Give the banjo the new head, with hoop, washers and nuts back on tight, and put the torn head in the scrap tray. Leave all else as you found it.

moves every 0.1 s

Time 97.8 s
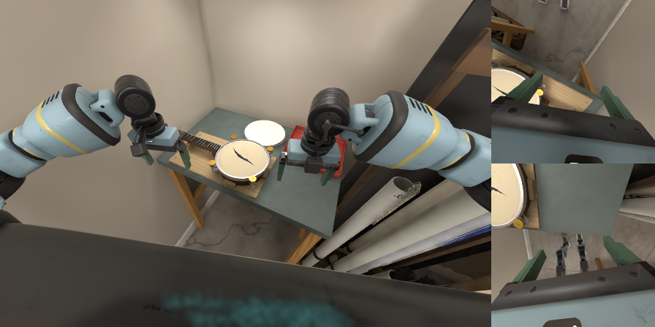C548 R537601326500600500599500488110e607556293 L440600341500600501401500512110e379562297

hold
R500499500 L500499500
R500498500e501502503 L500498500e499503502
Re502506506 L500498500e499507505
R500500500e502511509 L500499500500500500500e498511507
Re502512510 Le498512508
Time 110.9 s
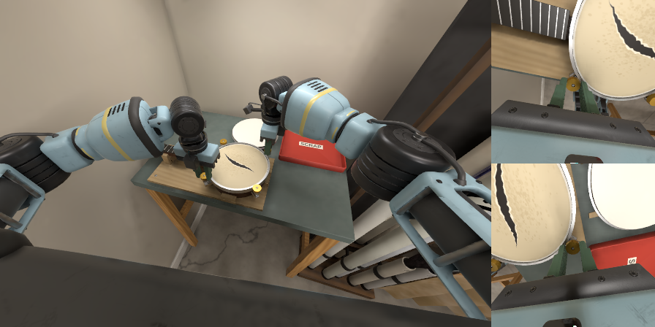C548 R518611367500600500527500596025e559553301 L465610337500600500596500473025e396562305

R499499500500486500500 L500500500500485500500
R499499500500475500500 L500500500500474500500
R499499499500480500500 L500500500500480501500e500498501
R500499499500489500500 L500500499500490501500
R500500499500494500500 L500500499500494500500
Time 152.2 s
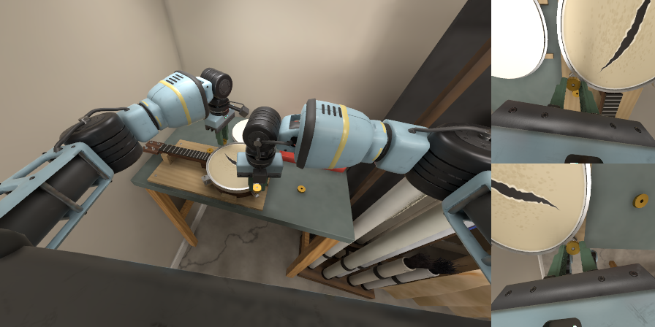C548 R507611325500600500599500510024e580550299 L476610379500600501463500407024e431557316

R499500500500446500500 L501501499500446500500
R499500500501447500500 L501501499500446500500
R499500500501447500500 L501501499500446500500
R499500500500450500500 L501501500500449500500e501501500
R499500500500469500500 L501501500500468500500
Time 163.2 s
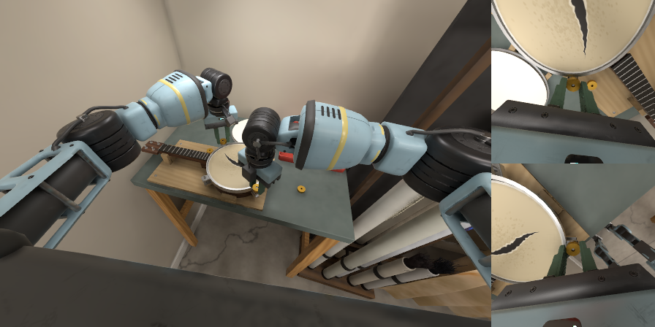C548 R507611325500600500569500428025e579552299 L476610379500600501405500470025e431557316

R499500501500441500500 L500500499500442500500
R499500500500441500500 L500500499500442500500
R499500500500441500500 L500500499500441500500
R499500500500441500500 L500500499500441500500e501501500
R499500500500442500500 L500500499500442500500
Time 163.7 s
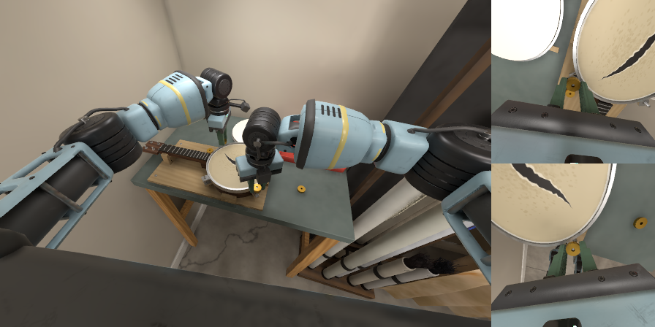C548 R507611326500600500592500539025e579551299 L476610379500600501495501400025e431558316

R499500500500442500500 L500500499500442500500
R499500500500445500500 L500500499500446500500
R499500500500466500500 L500500499500466500500
R499500500500488500500 L500500499500488500500
hold
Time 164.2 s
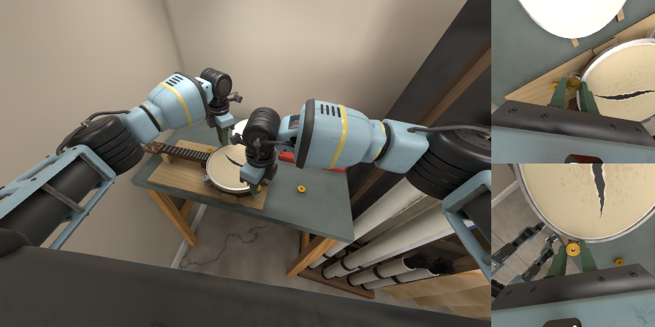C548 R507611325500600500550500586025e579550299 L476610379500600500555500416025e431559316

L500500499499500500500
Le500496501
hold
hold
R499500501501525501510 L500500499500525500510
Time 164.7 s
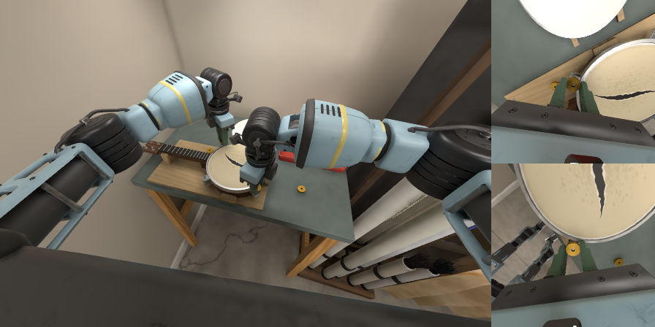C548 R507611325500600500550500586025e579550299 L476609379500600500555500417025e431558316

R499500501501549501506e500498500 L500500499500550500506
R500500500500558500500 L499500500499558500500
R500500500499559500500 L500500501499558500500
R500500500499559501500 L500501500500559500500
R500500500500558500500 L500501500500559499500e497496501
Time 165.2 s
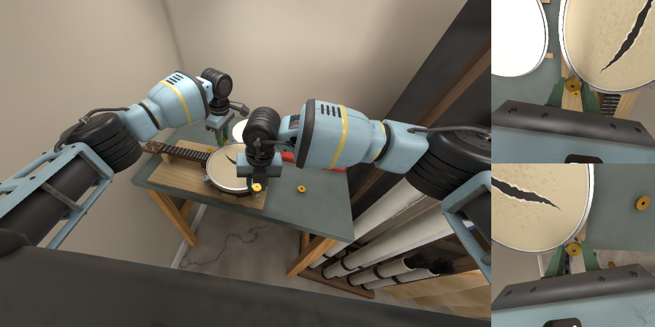C548 R506611326500600500600500502031e579550299 L476610379500600500457500410031e431558316

R500500499500558500500 L499501500499558499500
R500500499500558500500 L500500500500558500500
R501500500500559500500 L501499500500559500500
R500500500500559500500 L500500500500559500500
R500500500500558500500 L500500500499558499500e500495501
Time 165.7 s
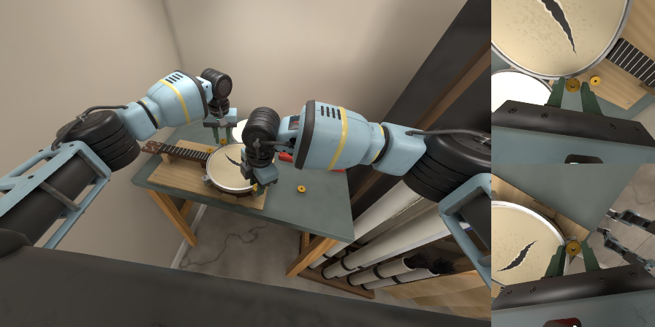C548 R507611325500600500547500412031e579552299 L476610379500600501400500497031e431556316

R500500500500558500500 L500500500499558499500
R500500500500559500500e500500500 L500500500500559500500
R500500500500559501500 L500501500500559500500
R500500500500558500500 L500500500500558500500
R500500500500558500500 L500500500500558500500
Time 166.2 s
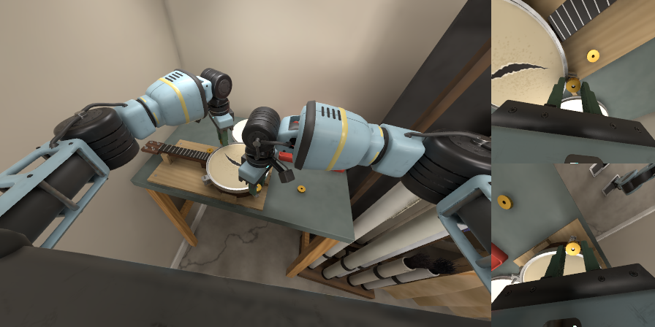C548 R507611325501600500434500425031e579553299 L476610379500600500462500593031e431555317

R500500500500558500500 L500500500500559500500e500496500
R500500500500558500500 L500500500500559500500
R500500500500559500500 L500499500500558499500
R500501500500559500500 L500501500499558499500
R500500500500558500500 L500500500499559500500e501497500
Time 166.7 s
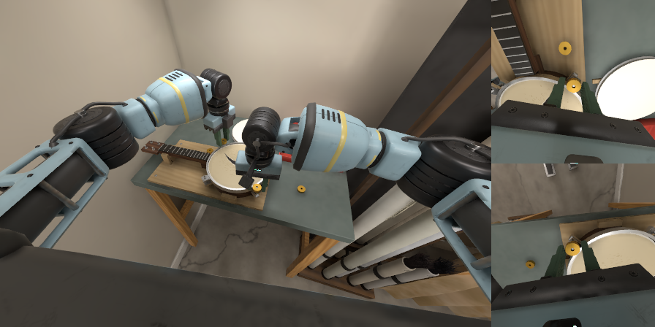C548 R507611326500600500403500525031e579556299 L476610379500600499566500575031e431555317

R500500500500558500500 L500500500500559500500
R500500500500559500500 L500499500500559499500
R500500500500559500500e500502500 L500500500500558499500
R500500500500558500500 L500501500500558500500
R500500500500550500489 L500500500500551500489e500496500
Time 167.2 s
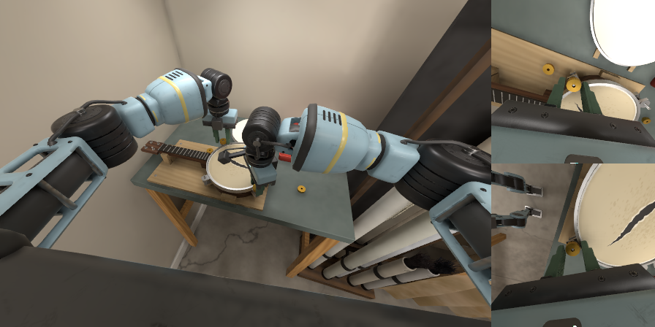C548 R507611325500600500477500597031e579557299 L476610379500600500597500477031e431554317

R500500500500510500500 L500499500500510500500
R500500500500466500500 L500500500500466500500
R500500501500445500500 L500500500500445500500
R500500501500442500500 L500500500500441501500e500500500
R500500501500442500495 L499500500500441501500
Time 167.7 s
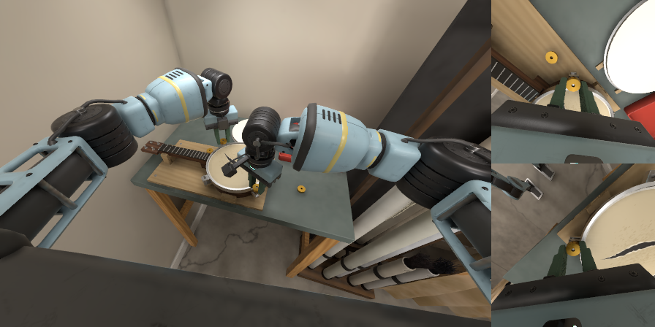C548 R507611325500600499420500560025e579556299 L476609379500600500589500545025e431553317

R500500501500441500500 L499500500500442501500
R500500501500441500500 L499500500500442501500
R500500501501442500500 L499500500500441501500e500499499
R499500501501442500500 L498500500500441501500
R499500501501441500500 L498500500500442501500
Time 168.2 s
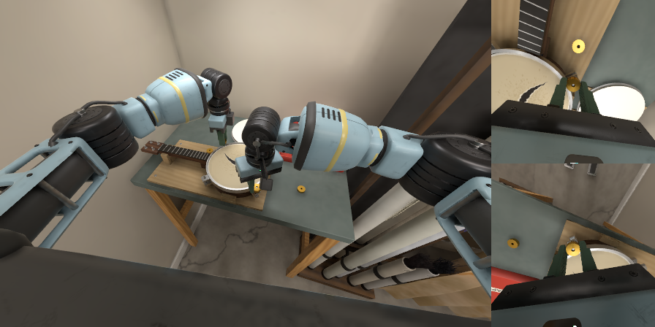C548 R507611325500600499406500466025e579554299 L476610379500600500512500599025e430554317

R499500501501441500500 L498500500500441501500
R499500501500441500500 L498500499500441501500e499500500
R499500501500442500500 L498500499500441501500
R499500501501442500500 L498500499500442501500
R499500501501441500500 L499500499500442501500
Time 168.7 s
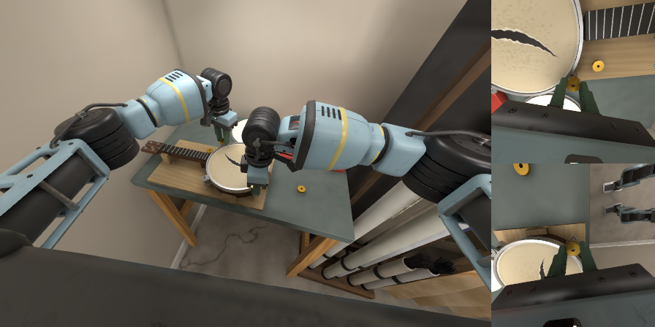C548 R507611325501600500499500400025e579552299 L476609379500600501411500546025e431555317

R499500501500441500500 L499500498500441500500e500501501
R498500501500441500500 L499500498500441500500
R498500501501441501500 L499500498499442500500
R498500500500442501500 L499500498499442500500e501501500
R499500500500442500500 L500500498499441500500
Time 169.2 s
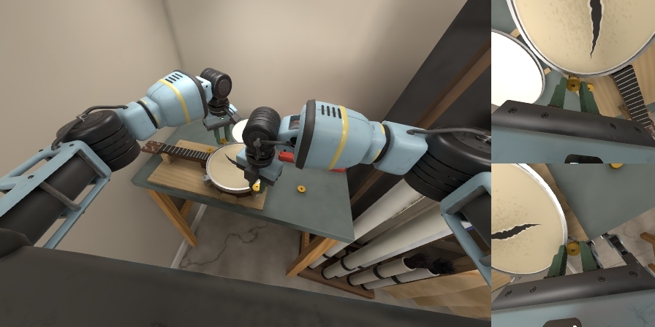C548 R507611325500600500583500445025e579551299 L476610379500600501413501451025e431556316

R499500500501441500500 L500500498499441501500
R499500500500441500500 L500500499500442501500
R499500500500442500500 L500500499500442500500e500501500
R499500500500442500500 L500500499500441500500
R499500500500441500500 L500500499500441500500
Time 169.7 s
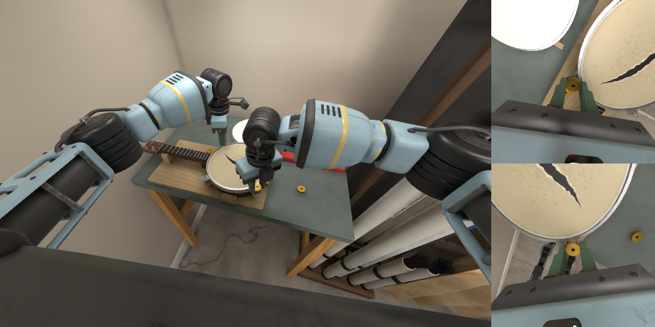C548 R507611326500600500581500558025e579550300 L476610379500600500516500401025e431558316

R499500500500445500500 L500500499500446500500
R499500500500466500500 L500500499500466500500e500500501
R499500500500488500500
L500500500500498500500
hold
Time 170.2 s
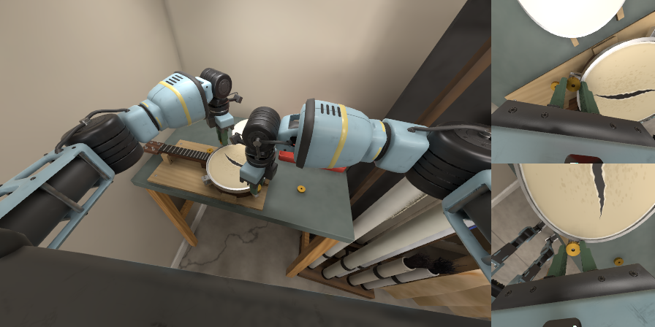C548 R507611326500600500550500586025e579550300 L476610379500600500554500416025e431558316

R499500500500504500510 L500500500500504500510
R499500500500522500506 L500500500500524500506
R500500500500542500500 L500500500500544500500
R501500500500551500500e501498500 L500500500500553500500
R501500500500552501500 L500500500500555500500
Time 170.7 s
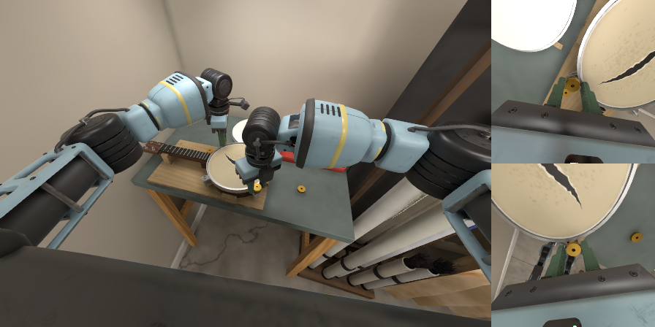C548 R507611326500600500591500541031e579550300 L476610379500600500492500400031e431558316

R500500500500552500500 L500500500500555500500e499495501
R500500500500552500500 L500500500499555500500
R499500500500552500500 L500500500499555499500
R500500500500552500500 L500500500500555499500
R500500500500552500500 L500500500500555500500
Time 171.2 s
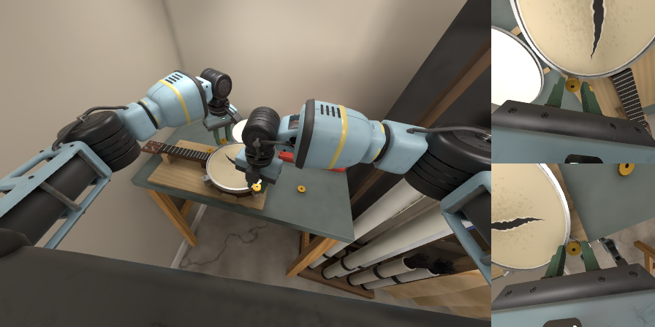C548 R507611326500600500585500447031e579551300 L476610379500600500410500456031e431557316

R500500500500552500500 L500500500500556500500e500495501
R500500500500552501500 L500500500500556500500
R500500500500552501500 L499499501500555500500
R500501500500552500500 L500501500499555500500
R500500500500552500500 L501501500499555500500
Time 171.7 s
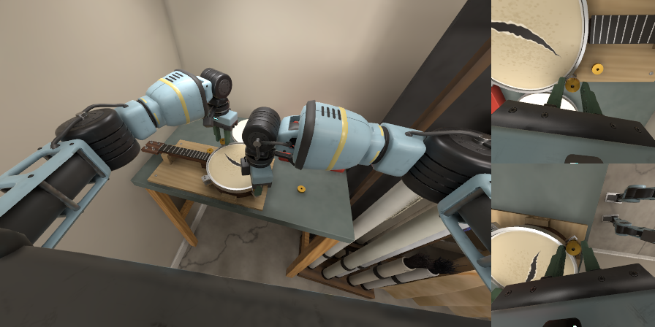C548 R507611326500600500503500400031e579552299 L476610379500600500417500556031e431556317

R500500500500552500500 L500500499500555499500e498496502
R500500500500552500500e500499500 L500500499500555499500
R500500500500552500500 L499500500500555500500
R500499500500552500500 L501499501500555500500
R500501500500552500500 L500500500500555500500
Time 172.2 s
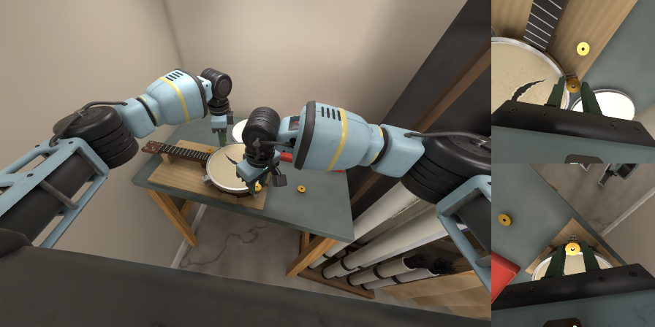C548 R507611326500600500425500434031e579553299 L476610379500600500496500600031e431554317

R500500500500552500500 L500500500500556500500
R500500500500552500500 L500500500500555500500
R500500500500552500500 L500500500500555500500e500496501
R500500500500552500500 L500500500499555500500
R500500500500545500489 L500500500499548500489
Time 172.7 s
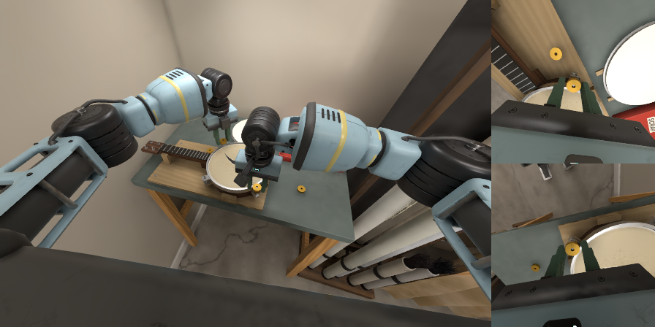C548 R507611326500600500403500526031e579555299 L476610379500600500584500554031e431553317

R500500500500509500500 L500500500500509499500
R499500500500470501500 L500500500501468500500
R499500500500451500500 L499500500500448500500e499499500
R500500500500447500500 L499500500500444500500
R500500500500448500500 L499500500500445501495
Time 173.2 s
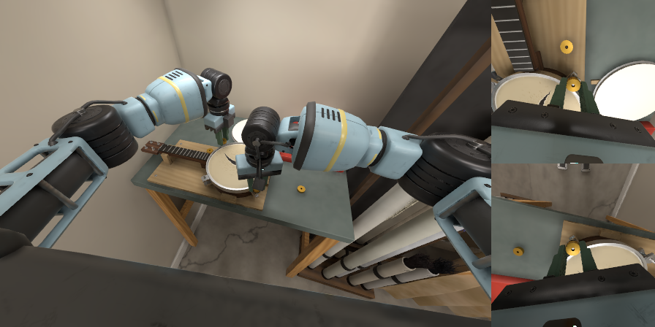C548 R507611326500600500404500473025e579555299 L476610379501600500542500591025e430554317

R500500500500448500500 L499500500500445501500
R500500500500448500500 L499500500500445501500e499500500
R500500500500448500500 L499500499500444501500
R500500500500448500500 L499500499500444501500
R500500500500448500500e500493500 L499500499500445500500
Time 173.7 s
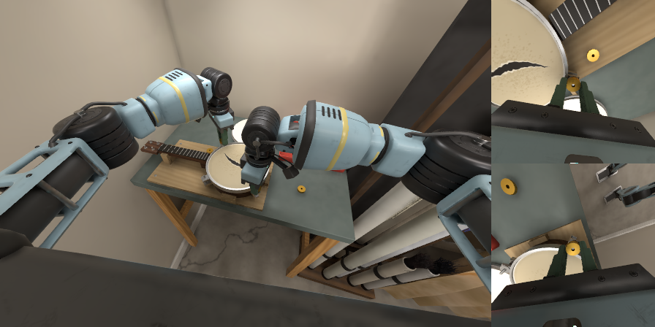C548 R507611325500600500469500405025e579553299 L476609379500600500443500582025e431555317

R500500500500448500500 L499500499500445500500
R500500501500447500500 L499500499500444501500
R500500501500448500500 L499500499499445501500e500500500
R500500501501448500500 L499500498499445501500
R500500501501448500500 L499500498500444501500
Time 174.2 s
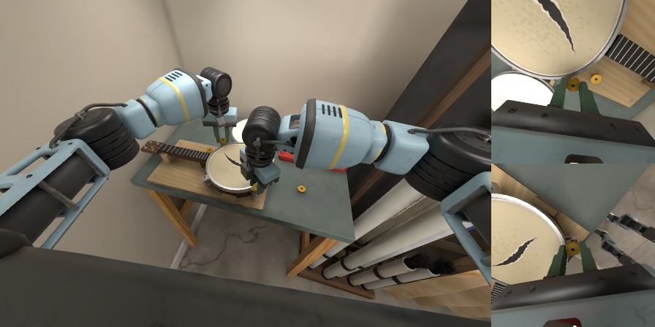C548 R507610325500600500562500422025e579551299 L476609379500600501400500492025e431555316

R500500501500448500500 L500500498500445500500
R500500501501448500500 L500500498500445500500e500500500
R500500501501448500500 L500500499499445500500
R499499501501448500500 L500500499499445500500
R499499501500447500500 L500500499500444500500
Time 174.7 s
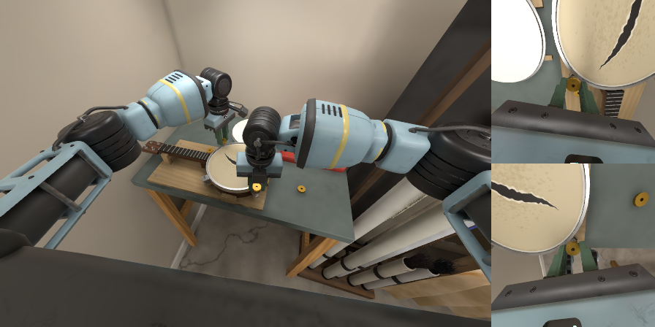C548 R507611325500600500600500508025e580550299 L476609379500600500457500410025e431557316

R499499501500447500500 L500499499500444501500e500500500
R499498501501448500500 L500499499500445500500
R499498501501448500500 L501498499500445500500
R499498501501452500500 L501498500500449500500
R499498501500470500500 L500500500500468500500
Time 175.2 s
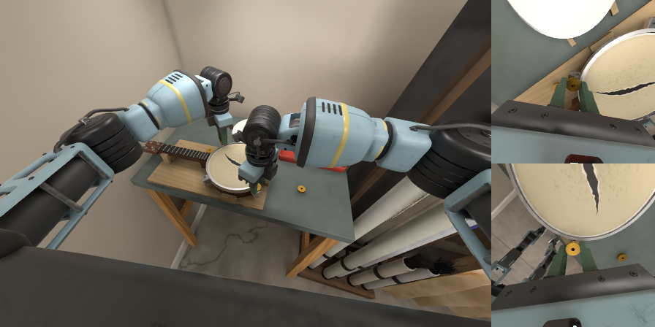C548 R507610325500600500559500581025e579549299 L476608379500600500545500411025e431558316

R499499501500489500500 L500500500500488500500
L500500500
hold
R499498500 L500498500
R499490500 L500490500
R502482500501503501500 L498483501500504500500
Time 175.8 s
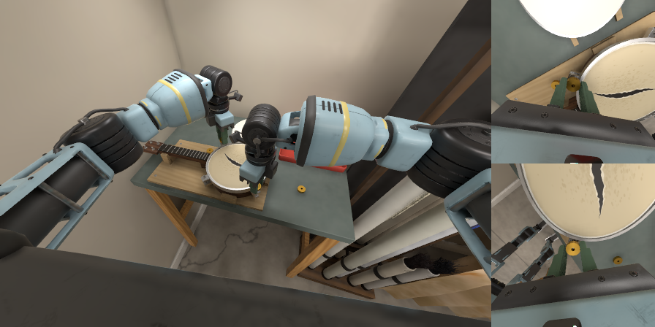C548 R507608325500600500550500586025e579548299 L476607379500600500554500416025e431557316

R514486500501517501500 L488486502500523500500e491489501
R528495498500533500500 L477495504499542500500e483491498
R537499498499539500500 L469499506499550500500
R540499498499539500500e535496487 L465500507500551499500
R541500497499539500500 L464500507500551499500
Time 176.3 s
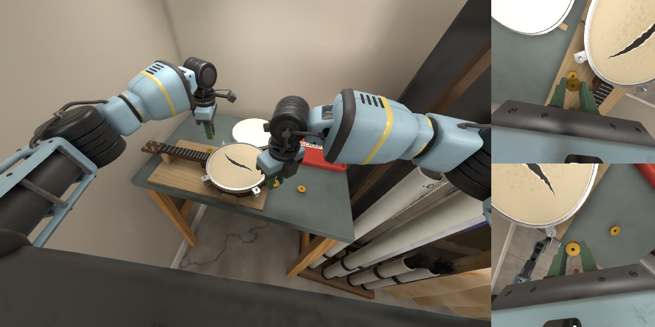C548 R522605325500600500588500547025e593546295 L463603381500600500486500401025e422554316

R540500497500538500500 L464500507500550500500
R537505498500538500500 L467503506500550500500
R527521499500539500500 L476517504499552500500
R515535499500540500500 L485529503499553500500e496508498
R507538500500541500500 L492533502500554500500e499509498
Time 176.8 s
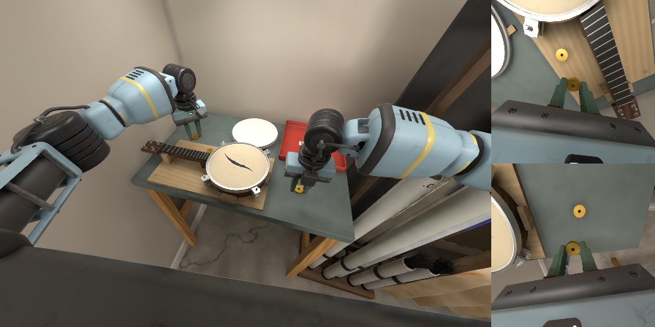C548 R537611324500600500599500483025e606550288 L449608383500600500415500447025e415556314

R502535500500541500500 L497528501500554500500
R500528500500528500500 L500525499500537500500
R500523500 L500522499500515500500
R499514500 L500514500
R499509499 L501509500
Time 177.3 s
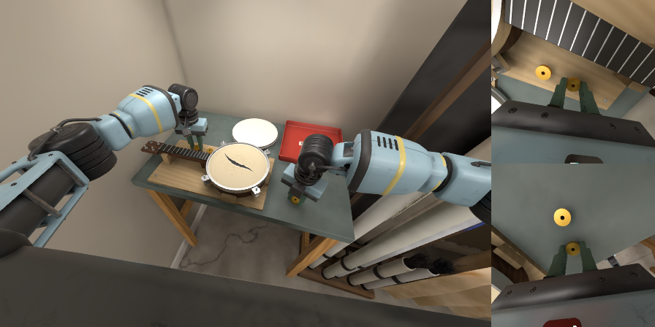C548 R538627324500600500579500439025e605558288 L448623384500600500400500508025e417561313

R500505500 L501505500
R501504500500500500517 L500504500500501500518
hold
hold
hold
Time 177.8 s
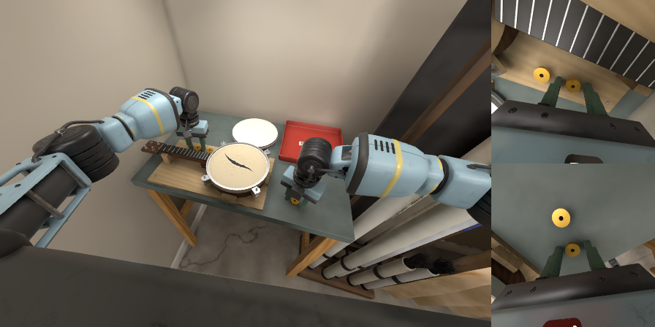C548 R538629324500600500579500439042e605559288 L448625384500600500400500509043e417562314

R500500500
hold
L500500500
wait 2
R500488500 L500488500
R500477500500500500478 L500477500500503500478
R500476500 L500477500500522499500
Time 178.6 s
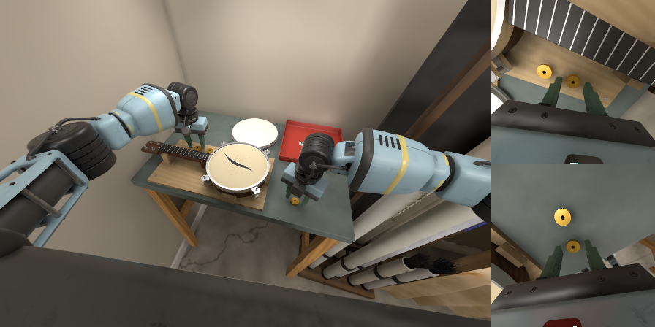C548 R539624324500600500579500439042e606557288 L448620384500600500401500510034e416560314

R499483500 L500485500500543499500
R500483500 L500486501500553500500e497489501
R500479500e501486501 L500482500500555500500e497486502
R499476500 L501479499500555500500
R498476501 L504479497500554500500
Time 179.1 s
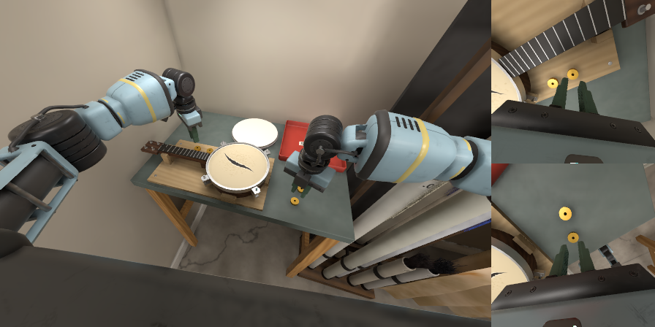C548 R538613324500600500579500439020e607550288 L448610384500600500449500586021e414554314

R492480503 L509484494499554500500
R487485506 L514489491499555500500
R482491509 L517495489500555499500e498496500
R479497510 L517499488500554499500e498497500
R477500510 L517501487500554500500e500499501
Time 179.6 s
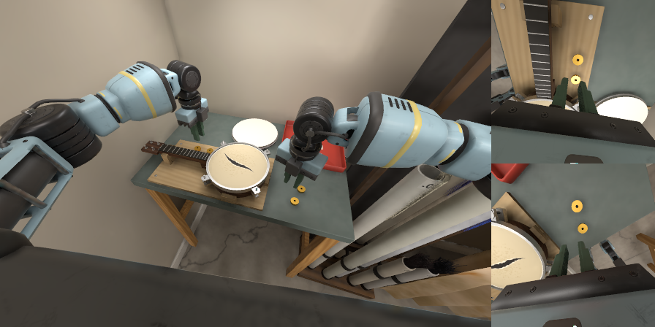C548 R531606328500600500579500439020e599547292 L455605379500600500547500588021e414552314

R478502510 L518502487499555500500e501501500
R478502510 L518501488499555499500e502500501
R478502510 L518501488500554499500e502500501
R478501510 L518501488500554499500e502500500
R480501509 L517501488500554500500e504499501
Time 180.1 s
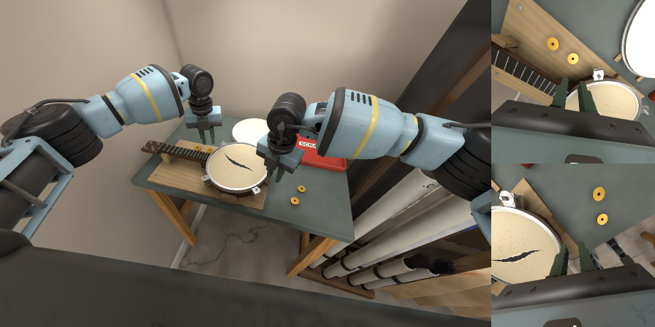C548 R518607333500600500579500439020e587548297 L465605372500600500600500505021e415552314

R483501508 L514501490500555500500e504500501
R486501507 L511501493500551499500e503500501
R492507504 L506507496499531499500
R498513501 L502513498499511500500
R500512500 L500512500
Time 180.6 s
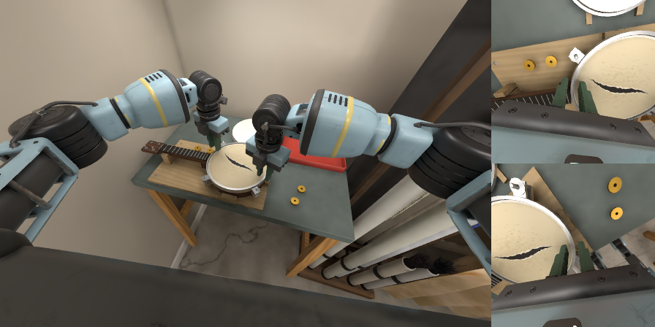C548 R513609336500600500579500439020e581550299 L470608369500600500580500440021e416553315

R500509500 L500509500
R500505500 L500505500
R500502500500500500480 L499503500501500500479
hold
R500501500
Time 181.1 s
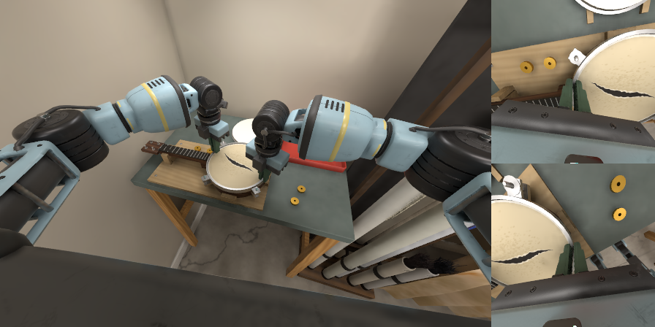C548 R512613336500600500579500439004e580551299 L470612369500600500579500439004e416555314

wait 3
R500499500 L500498500
R500496500 L500496500
R500492500 L500491500
R500488500 L500488500
R500487499 L500487500
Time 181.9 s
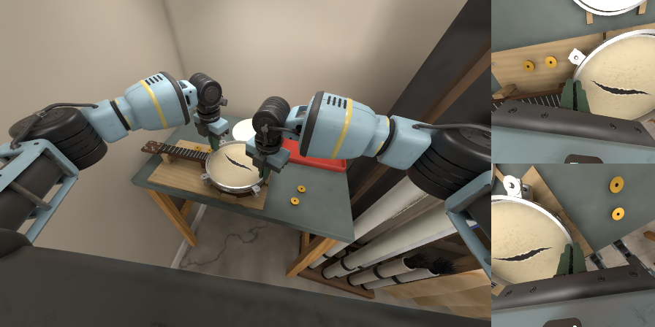C548 R512610336500600500579500439004e580549299 L470609369500600500579500439004e416553314

R500487500 L500487500
R500489500 L500489501
R503492499 L503493499
R516496492 L516496493
R531499486 L531498486
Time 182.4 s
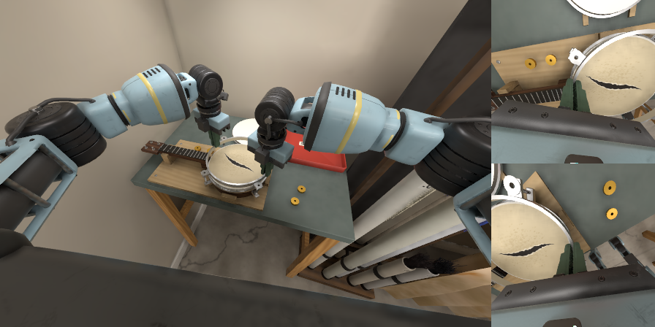C548 R515605334500600500579500439004e584547298 L473604367500600500579500439004e417552315

R541500482 L540499482e522498505
R543500481 L543499481
R542498480 L542498481
R542498480 L542499481
R543499481 L542500481
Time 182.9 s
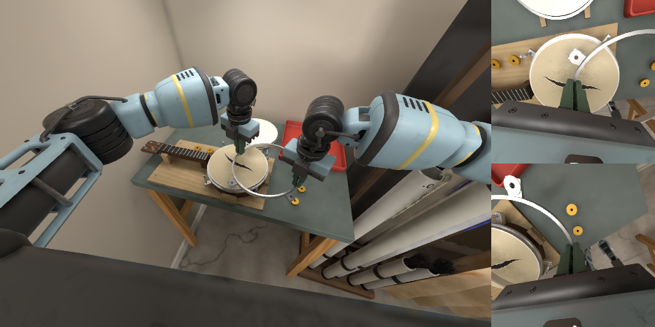C548 R538605325500600501579500439004e607547288 L496603358500600500579500439004e431551317

R543500481e537497472 L543500481
R543500480e535496469 L543499481e533497499
R543500480e534498467 L542499481e534497497
R543500481e531499465 L542499481e535498495
R541504482 L540503482
